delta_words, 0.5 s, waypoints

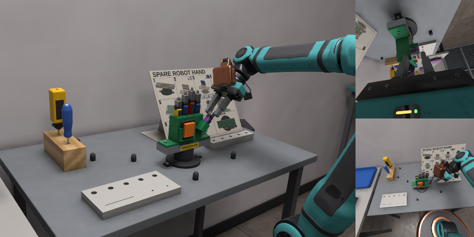R 141 297 1109, -52 74 -43, 64 0 -77, 32. Camera 474, 2 29 96, 100 -7 0

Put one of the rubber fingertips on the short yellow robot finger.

R right 26 up 40 near 12 tipaway 5 tipright 6
